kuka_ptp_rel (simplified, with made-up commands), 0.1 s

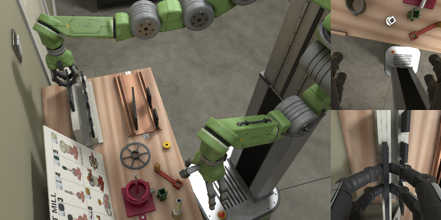R joints 17 55 15 27 139 121 -49, 664 -378 1047, -2 1 -100, -98 17 3, 2, tips 18 -8 146, 18 10 146, -18 10 146, -18 -8 146. L joints 3 -45 96 66 73 -162 159, 405 217 1085, 0 0 -100, 0 -100 0, 126, tips 18 74 147, 18 -74 147, -18 -74 147, -18 74 147. Torso joints 837. Base. Camera 711 542 2009, -27 -53 -80, -90 43 2

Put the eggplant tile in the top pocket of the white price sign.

R: PTP_REL {A1 -0.02, A2 0.27, A3 -0.63, A4 -0.07, A5 0.37, A6 -0.65, A7 0.39}
R: GRIP(0.0)
